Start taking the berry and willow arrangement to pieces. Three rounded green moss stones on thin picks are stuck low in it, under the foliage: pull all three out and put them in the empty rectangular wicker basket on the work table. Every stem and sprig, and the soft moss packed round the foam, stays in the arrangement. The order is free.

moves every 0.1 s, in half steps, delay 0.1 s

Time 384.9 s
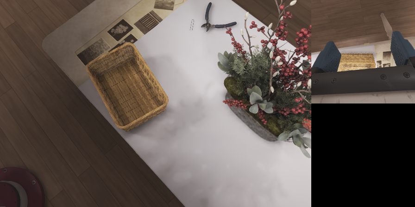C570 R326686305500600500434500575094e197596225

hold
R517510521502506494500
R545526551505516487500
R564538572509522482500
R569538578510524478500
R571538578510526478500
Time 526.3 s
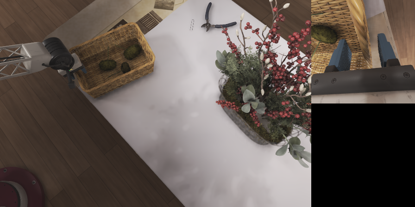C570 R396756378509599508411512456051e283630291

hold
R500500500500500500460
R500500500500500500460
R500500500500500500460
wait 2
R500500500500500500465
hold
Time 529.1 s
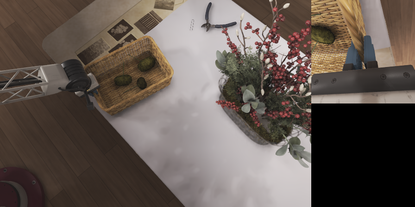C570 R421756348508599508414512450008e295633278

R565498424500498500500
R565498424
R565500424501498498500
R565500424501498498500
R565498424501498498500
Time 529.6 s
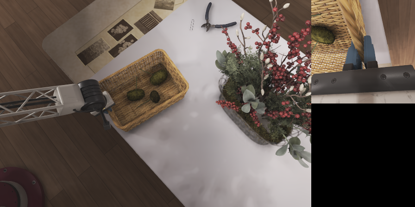C570 R436756330508599509416512447008e304637270

R565498424500498500500
R565500424
R565498424501498498500
R565498424
R565500424501498498500
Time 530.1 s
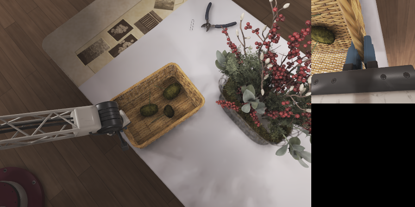C570 R453756310508599509418511443008e314643262

R565498424
R567498426501500498500
R567498424500500500500
R567498426500498500500
R567500424
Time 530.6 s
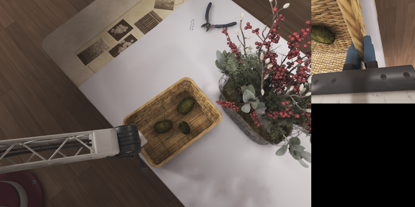C570 R472756288507599509420511440008e325651253

R567498426501500498500
R565500424
R567500426501500498500
R567500426501498498500
R561500433
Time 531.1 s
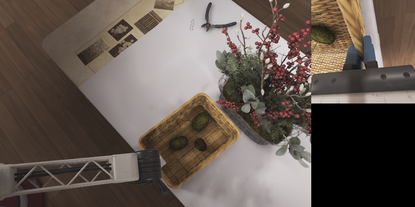C570 R488756270507599509422511439008e336664245

R555498438
R548498449500500500500
R543498453
R539500461502500499500
R536498464
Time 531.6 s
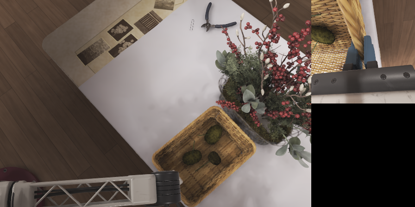C570 R502755255507599509423511437008e345676238

R523500477
R508500492
R500498500500500500500
hold
hold
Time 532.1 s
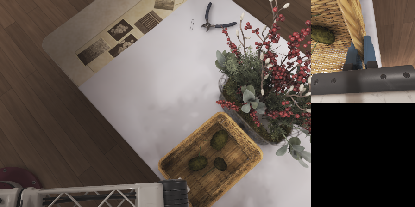C570 R504756252507599510423512437008e347679237

R500498500
hold
R500496500
hold
hold
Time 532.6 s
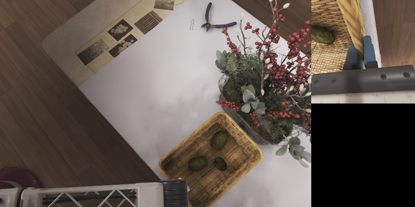C570 R504755252507599509423511437008e347679237

hold
hold
R509498506501496498500
R515498512501492498500
R518500517502492499500
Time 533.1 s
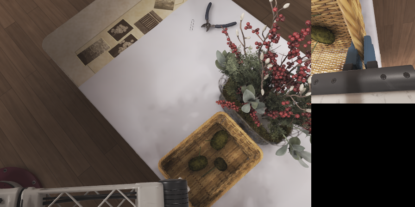C570 R506755253507599509425511435008e348681237

R519500515502492499500
R519498515
R519496515501496498500
R517498515
R517496515
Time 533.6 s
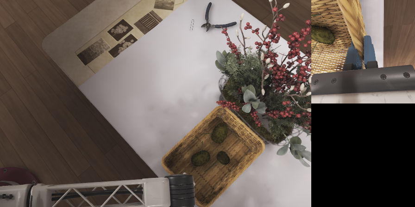C570 R510755256506599510427511433008e352689239

R518498517502496499500
R518498517
R518498517
R516500517
R511498513
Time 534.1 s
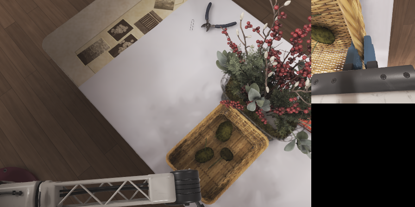C570 R514755260506599510427511432008e356697241

hold
hold
R501498502
hold
R494498498
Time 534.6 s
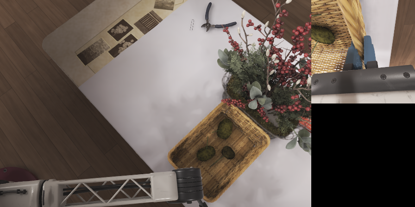C570 R515755260506599510427511432008e356699241

R480498491
R466496487501502498500
R459496491501506498500
R457496507501510498500
R453496523502516499500
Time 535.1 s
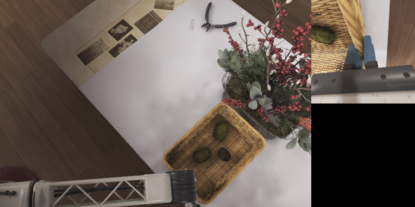C570 R507755259507599509424511436008e349683241

R449498538502520499500
R447494546500520500500
R447496554500522500500
R448498559502522499500
R448498567502524499500
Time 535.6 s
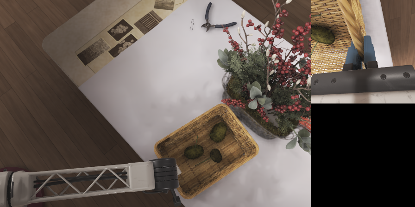C570 R495755270509599508413511452008e339668247

R447498575502528499500
R445496583502530499500
R447496585502530501500
R448496588502530499500
R448500588501530498500
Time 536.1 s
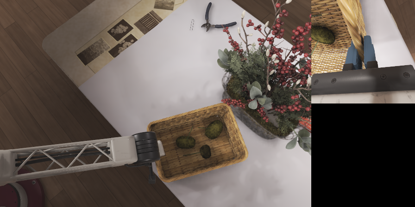C570 R480756293511599505402512483008e329658257

R448496590501530498500
R450498588502528499500
R454496591502528499500
R456498592501528498500
R456498592501530498500
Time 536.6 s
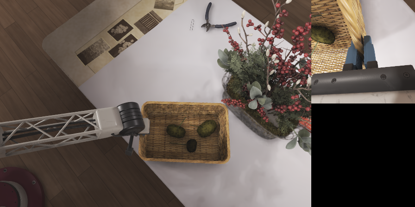C570 R468755314512599501401511510008e322653268

R454496591501530498500e478484544
R454498591501528498500
R454498589501528498500
R456498592501528498500
R456498590501528498500
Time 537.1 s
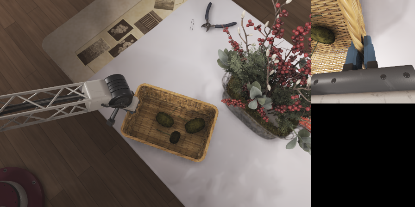C570 R456755338511599498409511540008e316651280

R456498590501528498500
R456496590501524498500
R457498588501522498500
R457498586501522498500
R458498588501524498500
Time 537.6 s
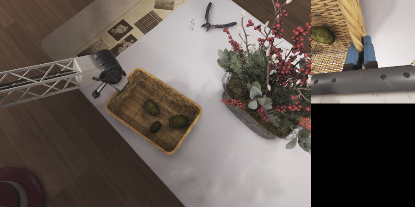C570 R445755361510599495422511562008e311653292

R458498588501524498500
R457500586501524498500
R460500583499522496500
R464500573499520498500
R468498566501518498500
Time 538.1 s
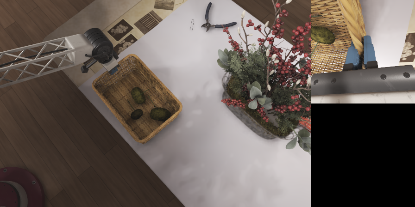C570 R433755385509599492441512580008e307656303

R473498555501516498500
R474498551501512498500
R482500537499510498500
hold
R499498504
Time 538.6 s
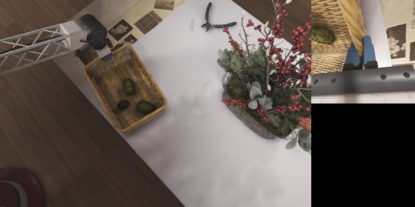C570 R428756396508599491450512586008e306659309

hold
hold
hold
R502498501
R502500501501502498540
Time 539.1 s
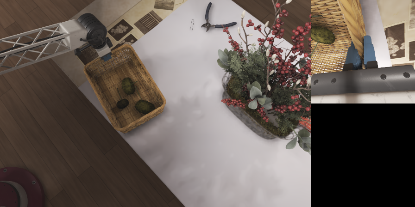C570 R428755396508599491450512586008e306659309

R500500500501500498540
R500500500500500500540
R500500500500500500540
R500502500500500500527
hold
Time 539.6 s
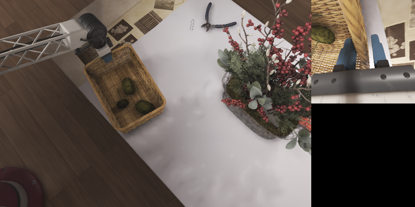C570 R428756396508599491450511586050e306659309

hold
hold
hold
hold
hold
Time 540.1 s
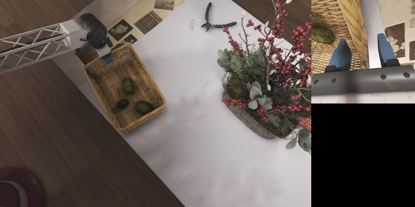C570 R428756396508599491450511586050e306659309

hold
hold
R500502500
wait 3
R498470501
R495438505
R492414508
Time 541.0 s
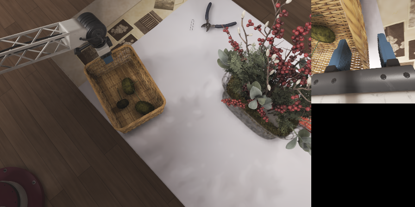C570 R427749397508599492450511586050e304657308

R490416508
R487408503
R483404495
R472410482
R461420467
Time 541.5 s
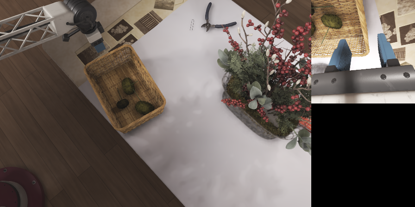C570 R423726396508599491450511586050e298648305

R451426450
R443432440
R439436439
R439436439
R439436439
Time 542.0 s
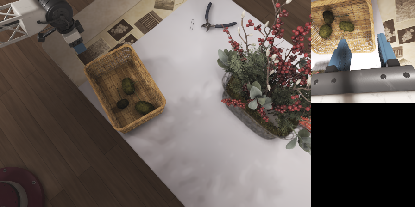C570 R407706380508599492450511586050e283629291

R445440442
R464462464
R487486486
hold
hold
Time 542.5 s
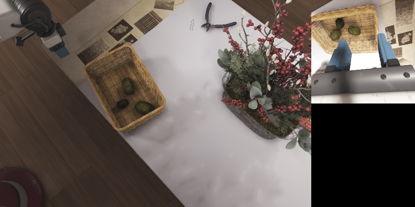C570 R400700374508599491450511586050e274622284

hold
R500500500500500500540
R500500500500500500540
R500500500500500500540
R500500500500500500534
hold
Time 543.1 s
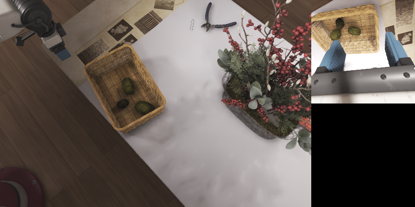C570 R400700374508599491450511586089e274622284

hold
hold
hold
hold
hold
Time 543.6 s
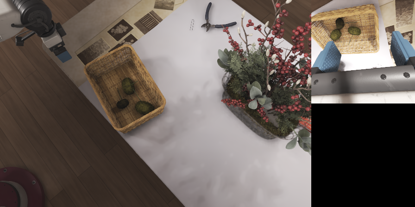C570 R400700374508599491450511586094e274622284

hold
hold
hold
hold
hold
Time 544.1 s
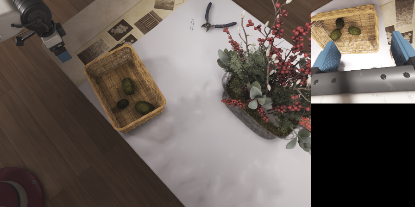C570 R400700374508599491450511586094e274622284

done
